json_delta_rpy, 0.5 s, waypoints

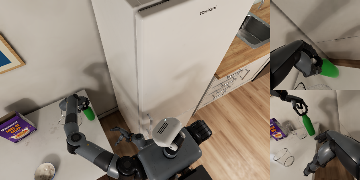R 408 196 873, 17 82 -54, 98 -20 1, 96, tips 17 -13 122, 29 106 123, 6 107 124, -18 107 121. L 703 294 980, -2 -1 -100, -61 80 0, 38, tips 17 -19 124, 26 -73 124, 6 -74 125, -14 -43 56. Camera -70 216 2217, 49 -23 -84, -47 -88 -4

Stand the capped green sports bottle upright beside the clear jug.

{"right": {"position": {"x": -0.5, "y": -0.2, "z": 0.3}, "thumb": {"thumb_x": 0.1, "thumb_y": -0.3, "thumb_z": -0.3}, "index": {"index_x": -0.3, "index_y": -0.3, "index_z": -0.2}, "middle": {"middle_x": 0.0, "middle_y": 0.2, "middle_z": 0.0}, "ring": {"ring_x": 0.2, "ring_y": 0.0, "ring_z": 0.0}}, "left": {"position": {"x": 53.8, "y": -4.5, "z": -2.1}, "rotation": {"roll": 0.2, "pitch": -0.7, "yaw": 26.5}, "grip": 0.25, "thumb": {"thumb_x": 3.4, "thumb_y": -29.3, "thumb_z": -8.2}, "index": {"index_x": -1.0, "index_y": 14.6, "index_z": -3.1}, "middle": {"middle_x": 0.0, "middle_y": 15.0, "middle_z": -4.9}, "ring": {"ring_x": 0.1, "ring_y": 0.0, "ring_z": -0.1}}}
